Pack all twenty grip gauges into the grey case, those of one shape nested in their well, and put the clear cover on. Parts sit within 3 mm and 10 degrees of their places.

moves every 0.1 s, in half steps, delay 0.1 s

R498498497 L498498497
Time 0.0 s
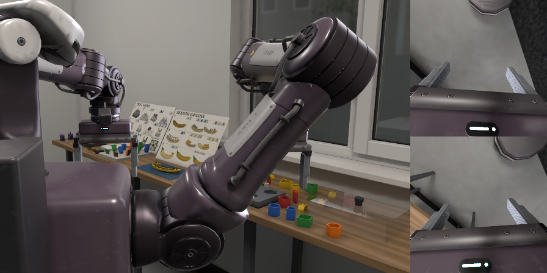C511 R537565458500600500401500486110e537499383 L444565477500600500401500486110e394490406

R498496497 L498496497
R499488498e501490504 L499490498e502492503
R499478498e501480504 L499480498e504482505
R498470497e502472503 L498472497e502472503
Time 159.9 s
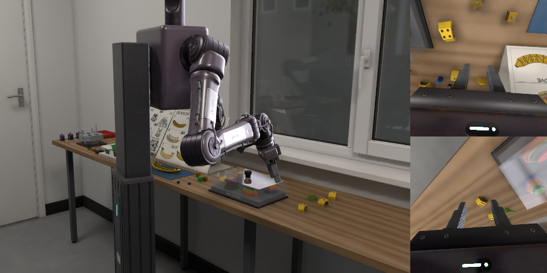C511 R565605605533594505488499599047e497559527 L519616718513598511435500576033e450512740

hold
hold
hold
hold
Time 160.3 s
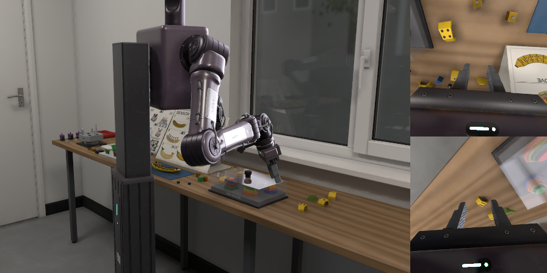C511 R565605604534594504488499599047e497559526 L519616718513598511435500576033e450512740

hold
hold
hold
hold
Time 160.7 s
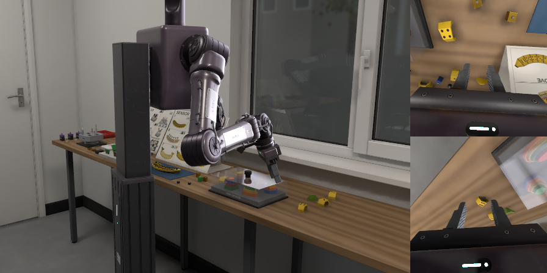C511 R565605604534594504488500599047e497559526 L519616718513598511435500576033e450512740

hold
hold
hold
hold
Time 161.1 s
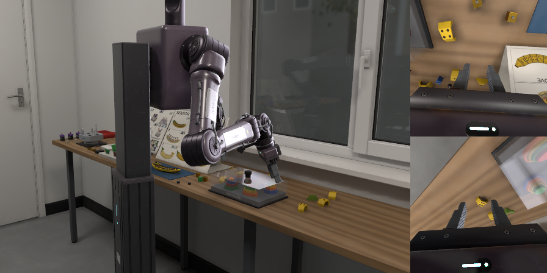C511 R565605604534594504488499599047e497559526 L519616718513598511435500576033e450512740

done
